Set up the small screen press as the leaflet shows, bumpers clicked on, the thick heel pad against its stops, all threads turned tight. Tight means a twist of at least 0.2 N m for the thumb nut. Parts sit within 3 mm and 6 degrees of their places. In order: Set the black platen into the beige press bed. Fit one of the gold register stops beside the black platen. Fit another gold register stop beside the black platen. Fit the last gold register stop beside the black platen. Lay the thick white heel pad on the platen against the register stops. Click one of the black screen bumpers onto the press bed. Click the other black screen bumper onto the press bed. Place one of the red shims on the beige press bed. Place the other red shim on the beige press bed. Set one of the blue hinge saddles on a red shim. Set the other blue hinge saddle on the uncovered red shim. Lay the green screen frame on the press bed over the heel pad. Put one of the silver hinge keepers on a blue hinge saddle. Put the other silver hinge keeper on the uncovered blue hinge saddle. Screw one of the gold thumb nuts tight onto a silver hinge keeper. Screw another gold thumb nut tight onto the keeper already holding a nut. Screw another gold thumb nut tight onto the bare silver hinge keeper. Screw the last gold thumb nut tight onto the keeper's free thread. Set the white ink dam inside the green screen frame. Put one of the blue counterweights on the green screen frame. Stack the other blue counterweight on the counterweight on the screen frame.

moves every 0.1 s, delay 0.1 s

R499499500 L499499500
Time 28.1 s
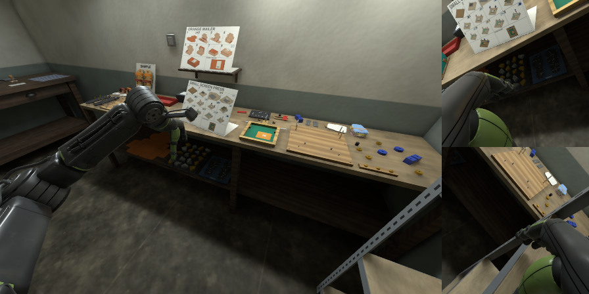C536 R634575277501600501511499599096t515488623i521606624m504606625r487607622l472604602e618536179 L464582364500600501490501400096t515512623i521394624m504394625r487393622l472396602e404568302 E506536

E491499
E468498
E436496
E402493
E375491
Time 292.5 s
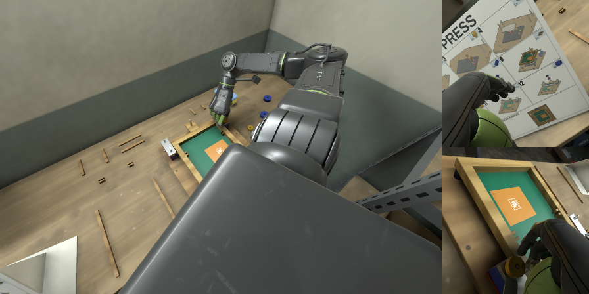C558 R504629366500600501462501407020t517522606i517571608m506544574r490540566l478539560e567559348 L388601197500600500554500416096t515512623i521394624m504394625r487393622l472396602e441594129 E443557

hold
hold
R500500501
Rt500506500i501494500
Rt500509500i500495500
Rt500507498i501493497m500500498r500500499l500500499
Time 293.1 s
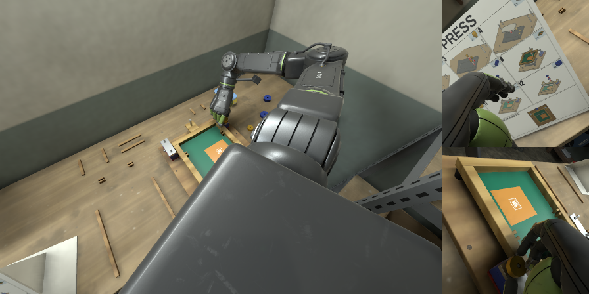C558 R505629366500600501462501407018t517523606i517570608m506544574r490540566l478539560e567559348 L388601197500600500554500416096t515512623i521394624m504394625r487393622l472396602e441594129 E443557

R500499500t500498500i501496500m499500500r500499500l501500500
Rt500496500i500499500
Rt501508497i502490496m500500499r500500499l500500499
Rt502520491i504481489m501500497r500500497l500500497
Rt503526487i505476484
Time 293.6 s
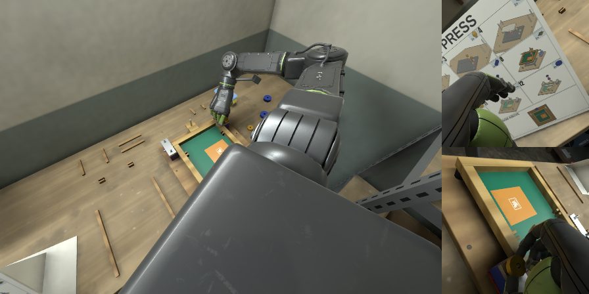C558 R505629366500600501462501407012t517527606i518564607m506543574r490540566l479539559e567559348 L388601197500600500554500416096t515512623i521394624m504394625r487393622l472396602e441594129 E443557

R501499500500501500500i505477485m500500497r500500497l501501497
R500499499500507500500t504526486i506475484m500500497r500500497e497468506
R499499498499514500500m500500497r500500497l501501498
R500499499500519500500m500500497r500500497l500500498
R500499500500520500500m500500497l500500498
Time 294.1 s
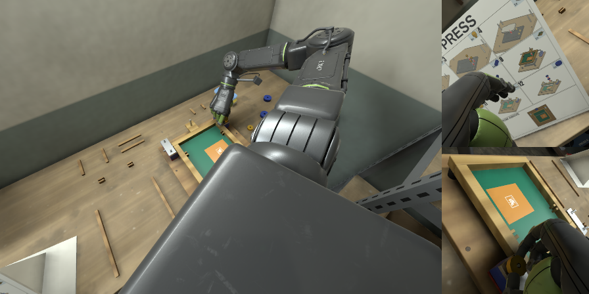C558 R505629366500600501453501412008t517530606i518563607m506543568r490540561l479540555e565547349 L388601197500600500554500416096t515512623i521394624m504394625r487393622l472396602e440593129 E443557

R501499500500517500500m500500497r500501497l500500498
R501499500500513501500
R500499500500512501500t503524486i505476485m500501498l500501498e505493496
R500499500500512500500
R500499500500511500500t504523487i505477485m500501498r499501499e506497496
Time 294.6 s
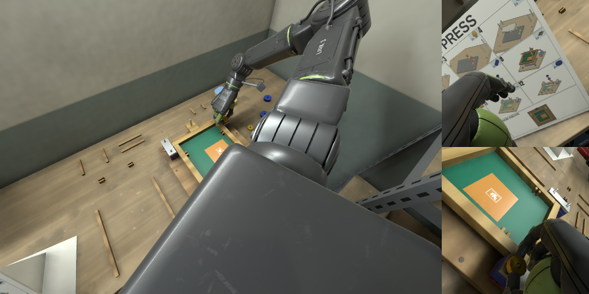C558 R505629366500600501430501428008t517530606i518563607m507544564r490541557l479540552e564534349 L388601197500600500554500416096t515512623i521394624m504394625r487393622l472396602e441593129 E443557

R500500499500511500500t504522487l500501499
R500500500501511500500i504477486r500502499e506497496
R500500500500511500500t505521488i504478486
R500500500500511500500e508499495
R500500500500511500500
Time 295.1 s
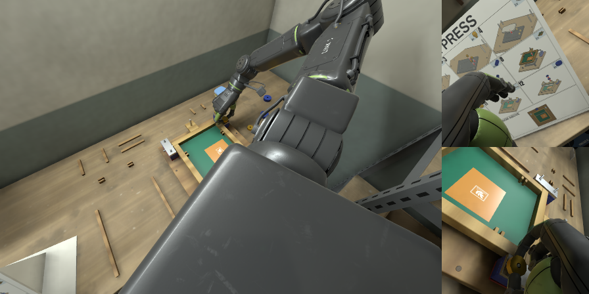C558 R505629367500600501417500444008t515531606i519563607m507545562r490542556l478542551e566532347 L388601197500600500554500416096t515512623i521394624m504394625r487393622l472396602e440593129 E443557

R500500500500511500500e507498495
R500500500500512500500
R500499500501512500500e507498495
R500500500500511500500
R500500500500511500500e507499495
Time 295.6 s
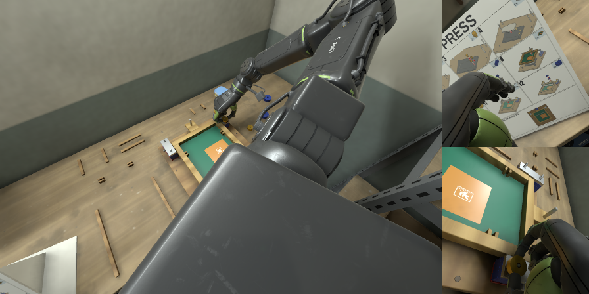C558 R505629367500600501407500462008t515531606i519563607m507545562r490543556l478542551e570531345 L388601197500600500554500416096t515512623i521394624m504394625r487393622l472396602e440593129 E443557

R500499500500511500500
R500499500500508500500e505499496
R499500500500506500500
R499500500500505500500
R500500500500504500500
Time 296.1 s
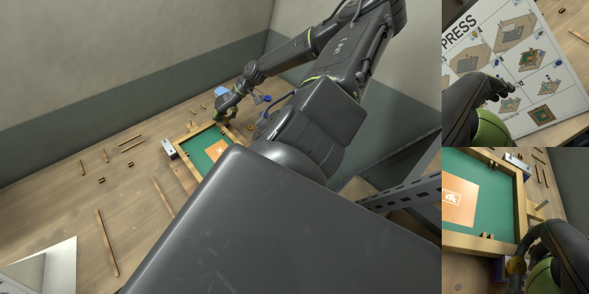C558 R505629367500600501403500477008t514531606i519563607m507545562r490543556l478542551e573530343 L388601197500600500554500416096t515512623i521394624m504394625r487393622l472396602e440593129 E443557

R500500500500504499500e503500498
R499499500500504499500e503501498
R499500500500504500500e503500498
R500500500501504500500t508521488i503479487r499501500e502499498
R500499500501505500500e502499498
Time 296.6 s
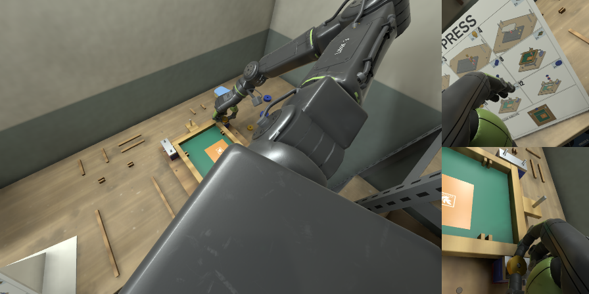C558 R505629367500600501401500483008t514531606i519563607m507545562r490543556l478542551e574530342 L388601197500600500554500416096t515512623i521394624m504394625r487393622l472396602e440593129 E443557

R500500500500505500500
R499500500500504500500
R500500500500505500500
R500500500500507500500e502500498
R500500500500510500500
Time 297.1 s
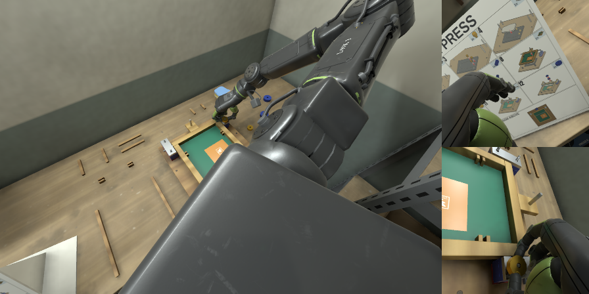C558 R505629367500600501400500491008t515531606i519563607m507545562r490543556l478542551e574530341 L388601197500600500554500416096t515512623i521394624m504394625r487393622l472396602e440594129 E443557

R500500500500509500500e503499497
R500500500500506500500
R499500500500504500500
R499500500500505500500t509521488
R500499500500505500500
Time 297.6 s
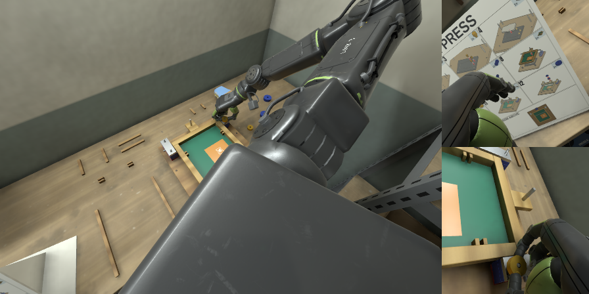C558 R505628367500600501400500502008t514531606i520563607m507545562r490543556l478542551e576529340 L388601198500600500554500416096t515512623i521394624m504394625r487393622l472396602e440593129 E443557

R500500500500504500500
R500500499500504499500
R500500499500505499500
R500500499500505500500
R500499500500500500500
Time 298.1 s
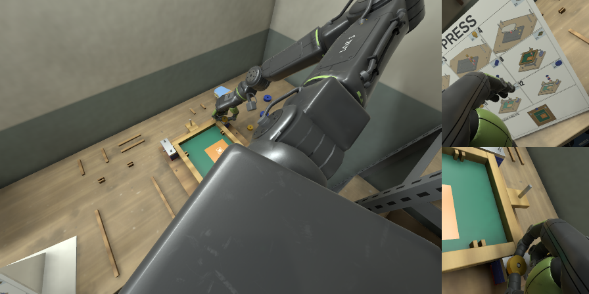C558 R505628367500600501400500509009t515531606i520563607m507545562r490543556l478542551e575527340 L388601197500600500554500416096t515512623i521394624m504394625r487393622l472396602e440593129 E443557

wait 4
Rt508519490i502481489
Rt503508496i500491496
Rt500499500i500500501
Rt500497500i500502500
Rt500495501i500503499
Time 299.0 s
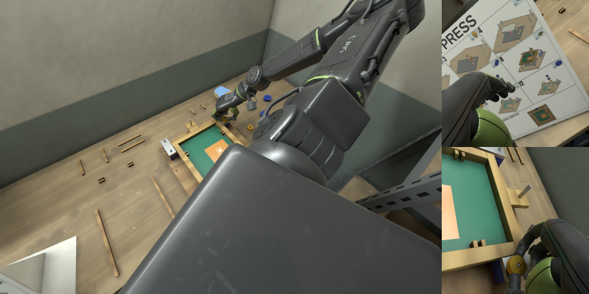C558 R505628367500600501400500509010t515530606i519564608m507545562r490543556l478542551e575528340 L388601197500600500554500416096t515512623i521394624m504394625r487393622l472396602e440593129 E443557

Ri500502499
Rt500498500
Rt500500499
R499499499500499500500t500497499i500504500m500500501r500499501l500500501
R499493500500495500500t500495499i498506500m500499505r500498503l500498504
R498485502500490500500t501496500m500499506r501497505l500499503
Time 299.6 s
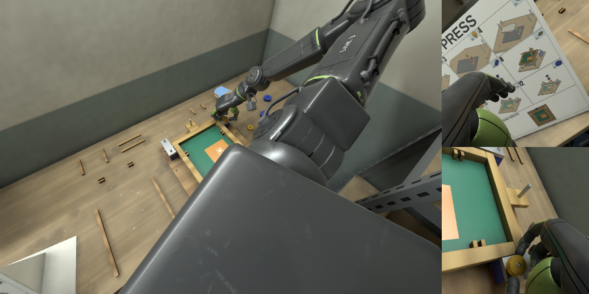C558 R505628367500600501400500509017t515525606i519568607m507545563r490543556l478542551e575528340 L388601197500600500554500416096t515512623i521394624m504394625r487393622l472396602e440593129 E443557

R492485510500484500500i498503500m500500506r500498506l500499504
R485490517500481500500m500500506r500499504
R482497522500480500500m500500505l501498504
R482502523500479500500m500500504r500500502
R487509516500483500500r500500502l501499503
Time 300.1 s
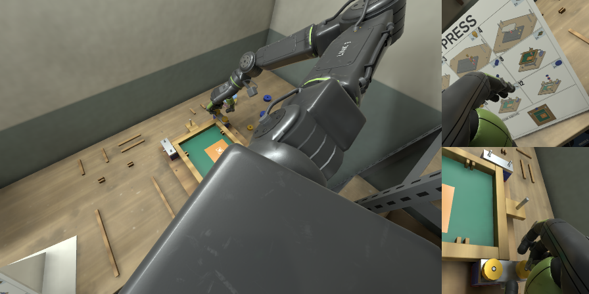C558 R500623373500600501402500480023t516521606i517574607m507544572r490540563l478540556e573534343 L388601198500600500554500416096t515512623i521394624m504394625r487393622l472396602e440593129 E443557

R494515507500489500500r500500502
R499512501500495500500r500500502
R500505499500498500500
hold
hold
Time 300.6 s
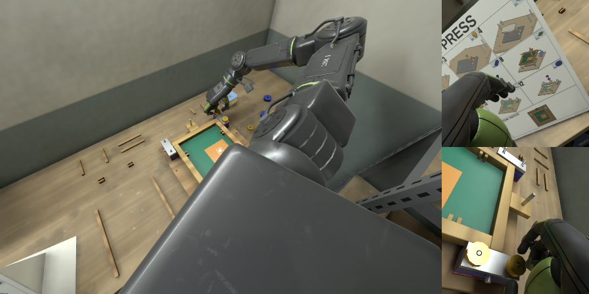C558 R497629377500600501407500463023t516521606i517574607m507544574r490540566l479539559e568545348 L388601197500600500554500416096t515512623i521394624m504394625r487393622l472396602e440593129 E443557

R499498499t501501500i500498500
Rt501504499i500496499m500500499r500500499
Rt501505500i500496500m499500500r500501500
Rt501511501i501489501r500501500
Ri501489501m500500501r500500501
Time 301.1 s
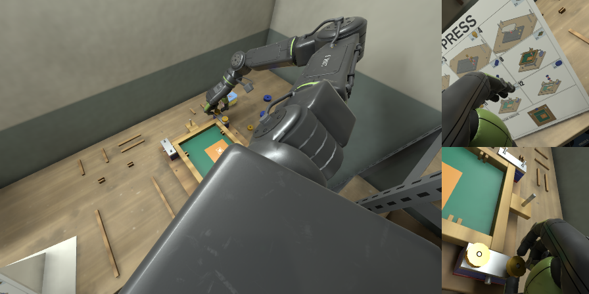C558 R497628377500600501407500463017t517525606i517569607m506544574r490540566l479539559e568545348 L388601197500600500554500416096t515512623i521394624m504394625r487393622l472396602e440593129 E443557

Rt500506500i500495500
Rt500500498i501495497m501500500r500500499
Rt501511493i503484490m500500497r500500497l500501498
Rt502521487i505476483l501500497
R500499500500501500500t503524486i506476483m500500497r500500497l501500497
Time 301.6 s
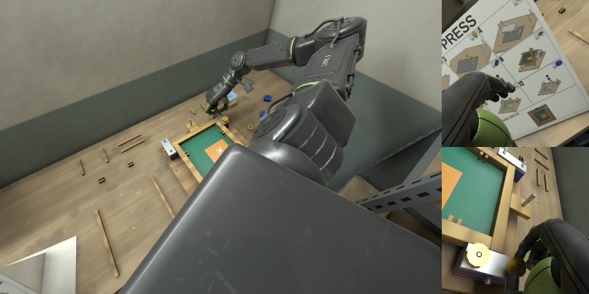C558 R497628377500600501407500463010t517528606i518562607m506544572r490540564l479539558e569545347 L388601197500600500554500416096t515512623i521394624m504394625r487393622l472396602e440593129 E443557

R501498500500508500500t503526486i506474483m500500497r500500497l501501498
R501497499500515500500t503526486i505474484m500500497r500500497l500500498
R501498499501515500500i506474484m500500497r500500497l500500498
R500498500501512500500m500500497r500500497l500500498
R500499500500511500500t506524486i505474483m500500497l500501498
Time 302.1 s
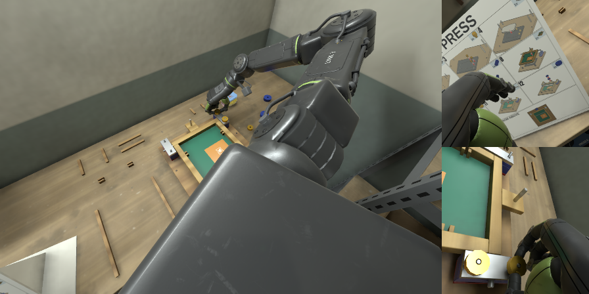C558 R497628377500600501402500480008t515530606i518563608m506544568r490540560l479539554e570541346 L388601197500600500554500416096t515512623i521394624m504394625r487393622l472396602e440593129 E443557

R500499500500511500500t506523487i505475485m500500497r500501497l500501498
R500499501500511500500t507522487i505476485m500500497l500501498
R500499501500511500500t507521488i504477486m500501498
R500499501500509500500m500501498r499501499l500501499
R500499501500506500500t508520489i504478487
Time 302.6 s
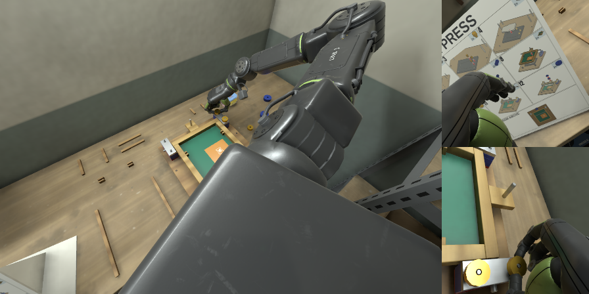C558 R497628377500600501400500499008t513530606i519563608m506544563r490541557l478541551e571538345 L388601198500600500554500416096t515512623i521394624m504394625r487393622l472396602e440593129 E443557

R500499500500505500500r500501499
R500499500500504500500r500502499
R500499500500504500500
R500499500500504500500
R500499500500505500500
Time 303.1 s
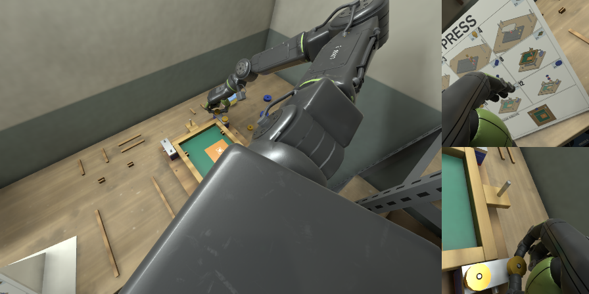C558 R497628377500600501400500506009t514530607i518563608m506545563r490543556l478542551e572536345 L388601197500600500554500416096t515512623i521394624m504394625r487393622l472396602e440593129 E443557

R500499500500505500500
R500499500500504500500
R500499500500504500500
R500499500500505500500t509520489i504479488
R500499500500499500500
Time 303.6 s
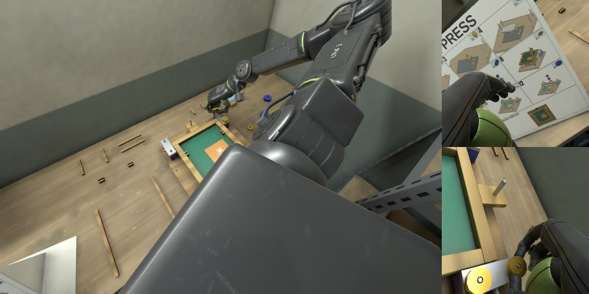C558 R497628377500600501401500512009t514530606i518563608m506545563r490543556l478542551e572535344 L388601197500600500554500416096t515512623i521394624m504394625r487393622l472396602e440593129 E443557

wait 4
Rt506515493i503484492
Rt502504498i501495498
Rt500499500i500501500
Rt500497500i500503500
Rt500496501i499503500
Rt500497500
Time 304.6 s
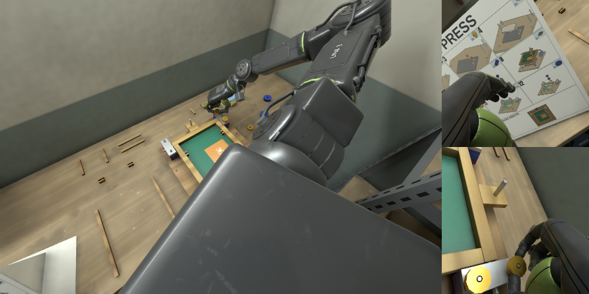C558 R497628377500600501401500510012t514528607i518565608m506545563r490543556l478542551e572535344 L388601197500600500554500416096t515512623i521394624m504394625r487393622l472396602e440593129 E443557

hold
Rt501500499m500500502r500499501l500499501
R500497499t501495499i499506499m500499506r500499502l500500503
R500489499m500498507r500498506l500499503
R503481499500499500500t501496500m500499507r500499504l501498506
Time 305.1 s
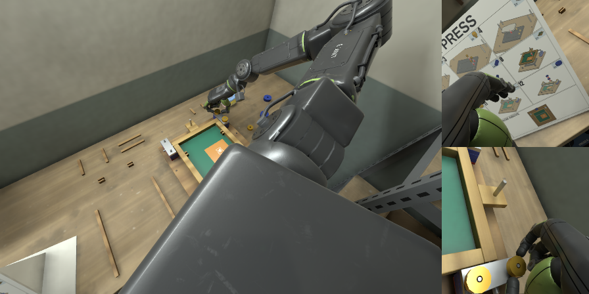C558 R497627377500600501401500511020t515523606i517570608m506544567r490542557l478541553e572535344 L388601197500600500554500416096t515512623i521394624m504394625r487393622l472396602e440593129 E443557

R516476495500493500500m500500506r500497504
R532477491500487500500r500498504l500500503
R546488487500482500500l500500502
R554501485500480500500
R556509485500479500500r500501501e520504481
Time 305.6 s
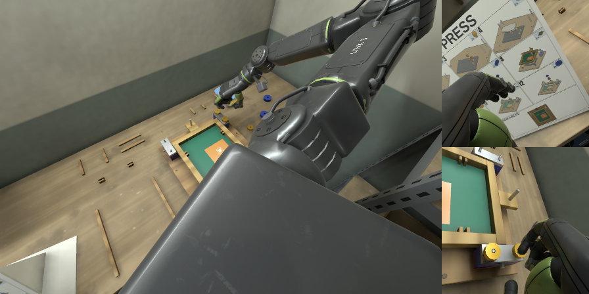C558 R513619373500600501400500490023t516520606i516573607m506543574r490539564l478539559e579528337 L388601198500600500554500416096t515512623i521394624m504394625r487393622l472396602e440593129 E443557

R553514486499480500500r500501501l501500501e518513485
R540527489499484500500r500501501e509516495
R525537493500490499500e499517506
R511534497500495499500
R503523500500498499500
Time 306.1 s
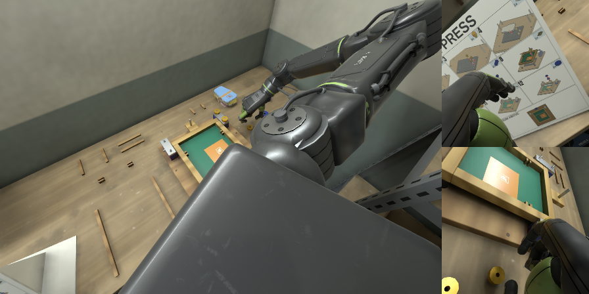C558 R534632367499600501407500464023t516520606i516573607m506543574r490540566l479539560e585534332 L388601197500600500554500416096t515512623i521394624m504394625r487393622l472396602e440593129 E443557

R499511500
hold
hold
hold
R500506500
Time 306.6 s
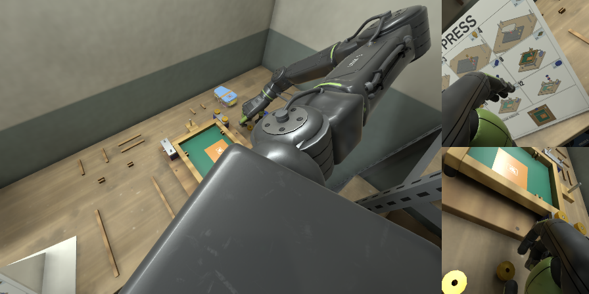C558 R534637367500600501407500463023t516520606i516573607m506543574r490540566l479539560e584537334 L388601197500600500554500416096t515512623i521394624m504394625r487393622l472396602e440593129 E443557

R499514501
R499517501500499500500
R499515501
R499509500
hold
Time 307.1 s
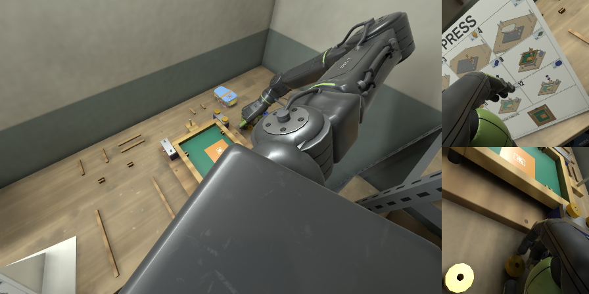C558 R534644368500600501407500462023t516520606i516573607m506543574r490540566l479539560e581540337 L388601197500600500554500416096t515512623i521394624m504394625r487393622l472396602e440593129 E443557

hold
Rt501506500i501494500
R500499500t501505500i500499500
Rt500504499i500497499m500500499r500500499l500500498
Rt500507500i500495500m500500501r500500501l500499500
Rt500501500i500495500m500500501r500500501l500499500
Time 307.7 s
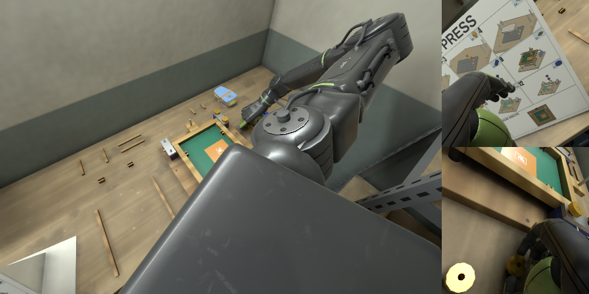C558 R534644368500600501407500462017t517525606i517570607m506544574r490540565l479539559e581541338 L388601197500600500554500416096t515512623i521394624m504394625r487393622l472396602e440593129 E443557

Rt500501500i500496500l500500501
Rt500497499i500499499
Rt500501499i500498499m500500498r500500498l500501498
Rt501504498i501497498m500500497r500500497l501500497
Rt501504499i501496499m500500497r500500497l501500497
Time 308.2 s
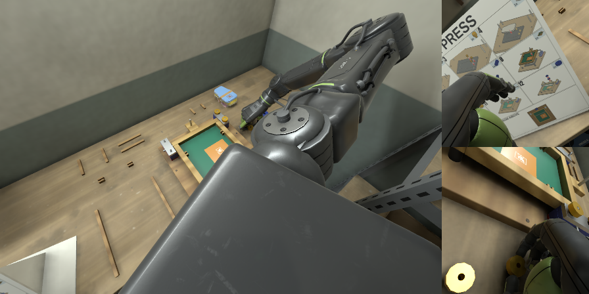C558 R534644368500600501407500462014t517526606i517566607m506543574r490540566l479539559e581541338 L388601197500600500554500416096t515512623i521394624m504394625r487393622l472396602e440593129 E443557

Rt501504499i501495499m500500497r500500497l501501497
Rm500500497r500500497l501500498
Rt500505499i500495498m500500497r500500497l500500498
R499498500i501494498m500500497r500500497l500500498
R499492500m500500497l500500498
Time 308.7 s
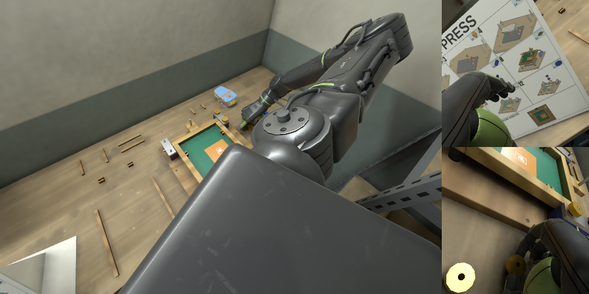C558 R534644368500600501407500462011t518528606i518565607m506544569r490540561l479539555e581541338 L388601197500600500554500416096t515512623i521394624m504394625r487393622l472396602e440593129 E443557

R499484499m500500497r500501497l500501498
R499472499
R499462500m500500497l500501499
R500458500m500501498r499501499l500501499
R500460499
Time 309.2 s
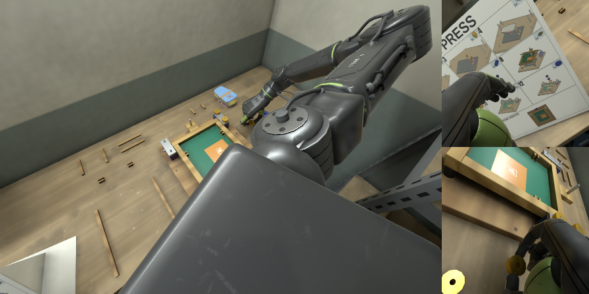C558 R534633368500600501407500462011t517528606i518565607m506544565r490541557l479541552e585536333 L388601197500600500554500416096t515512623i521394624m504394625r487393622l472396602e440593129 E443557

R499468500
R498478500m500501499r500501499
R498489500
R499496500
hold
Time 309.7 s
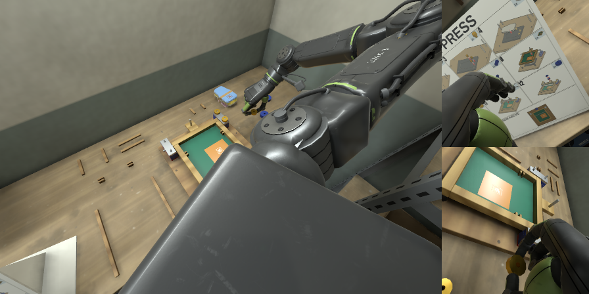C558 R534619368500600501407500462012t517528606i518565607m506545563r490542556l478541551e588530328 L388601198500600500554500416096t515512623i521394624m504394625r487393622l472396602e440593129 E443557

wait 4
R499500501
hold
R499499500
hold
B500501501
B499506509
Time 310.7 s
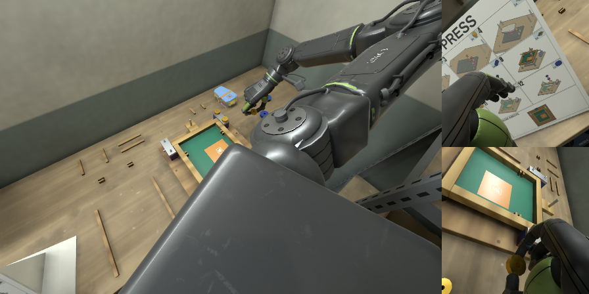C558 R534619368500600501407500462012t517528606i518565607m506545562r490542556l478541551e588530328 L388601197500600500554500416096t515512623i521394624m504394625r487393622l472396602e440593129 E443557

B497515525
B495526543
B494535556
B493541563
B492542566
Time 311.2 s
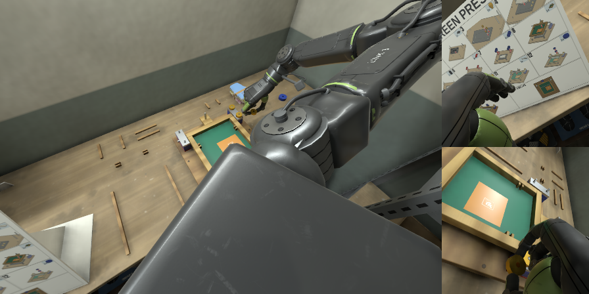C558 R533619367500600501407500462012t517528606i518565607m506545562r490542556l478541551e587530326 L387600196500600500554500416096t515512623i521394624m504394625r487393622l472396602e440593128 E443557

B492539563
B493534554
B495525541
B497515525
hold
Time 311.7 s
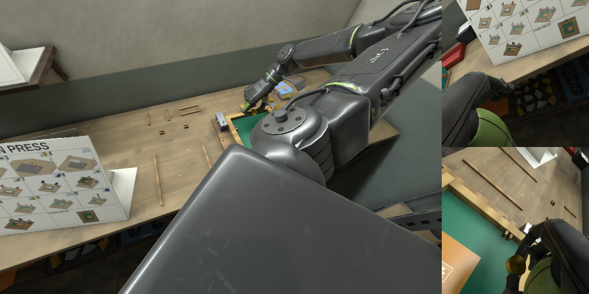C558 R534619368500600501407501462012t517528606i518565607m506545562r490542556l478541551e588530329 L388601198500600500554500416096t515512623i521394624m504394625r487393622l472396602e441593130 E443557

hold
hold
hold
hold
hold
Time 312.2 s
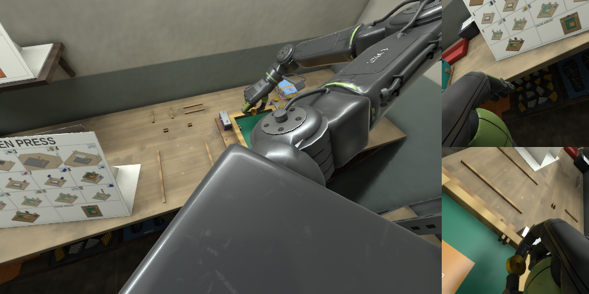C558 R534619368500600501407500462012t517528606i518565607m506545562r490542556l478541551e588530327 L388600197500600500554500416096t515512623i521394624m504394625r487393622l472396602e440593128 E443557

hold
hold
hold
R499489500
R494479499500499500500
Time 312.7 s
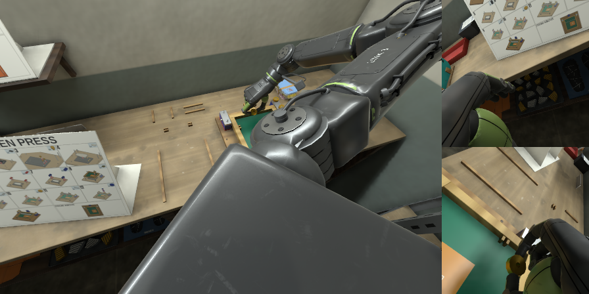C558 R534619368500600501407500462012t517528606i518565607m506545562r490542556l478541551e588530328 L388601197500600500554500416096t515512623i521394624m504394625r487393622l472396602e440593129 E443557

R476483497500496500500
R456494496500492500500
R446509496500491500500
R447518496500491500500
R462522497500493500500
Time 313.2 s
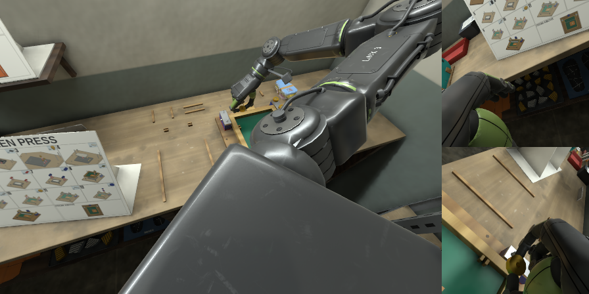C558 R519615367500600501411500454012t517528606i518565607m506545562r490542556l478541551e584532334 L388601198500600500554500416096t515512623i521394624m504394625r487393622l472396602e440593129 E443557

R479519498500496500500
R493511498500498500500
hold
hold
hold
